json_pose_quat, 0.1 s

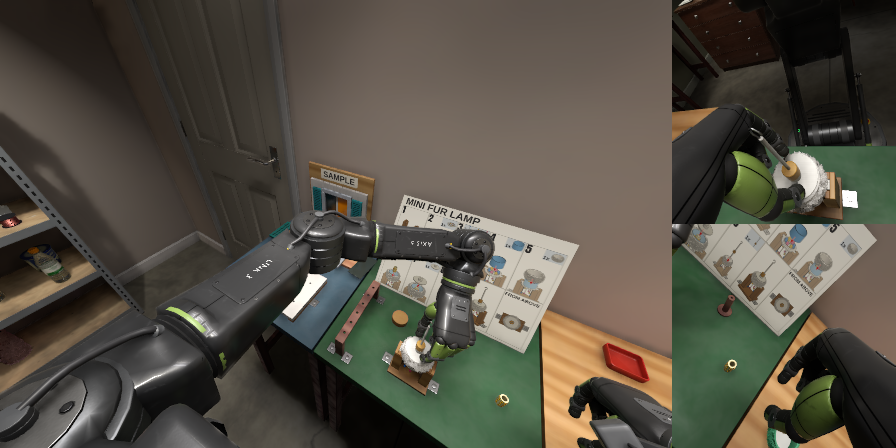R 360 -251 166, -1 1 -100, 100 6 -1, 14, tips 15 26 124, 15 67 126, 6 44 74, -10 40 66, -21 39 59. L 392 -12 139, -10 25 -96, 93 36 -1, 20, tips 15 -23 124, 15 -71 125, 6 -44 74, -10 -40 66, -21 -39 59. Base. Camera 100 37 632, 71 37 -61, 46 -89 0
{"right": {"position": [0.360, -0.251, 0.166], "rotation": [0.005, -0.684, -0.730, 0.001], "gripper": 0.014, "thumb": [0.015, 0.026, 0.124], "index": [0.015, 0.067, 0.126], "middle": [0.006, 0.044, 0.074], "ring": [-0.010, 0.040, 0.066], "little": [-0.021, 0.039, 0.059]}, "left": {"position": [0.392, -0.012, 0.139], "rotation": [0.114, -0.561, -0.817, -0.073], "gripper": 0.020, "thumb": [0.015, -0.023, 0.124], "index": [0.015, -0.071, 0.125], "middle": [0.006, -0.044, 0.074], "ring": [-0.010, -0.040, 0.066], "little": [-0.021, -0.039, 0.059]}, "base": [0.000, 0.000, 0.000]}

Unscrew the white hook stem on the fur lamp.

{"right": {"position": [0.360, -0.250, 0.166], "rotation": [0.004, -0.684, -0.730, 0.001], "gripper": 0.015, "index": [0.014, 0.068, 0.126], "little": [-0.021, 0.039, 0.060]}, "left": {"position": [0.391, -0.012, 0.139], "rotation": [0.095, -0.719, -0.681, -0.100], "thumb": [0.015, -0.022, 0.124], "index": [0.016, -0.072, 0.125], "ring": [-0.010, -0.040, 0.065]}}
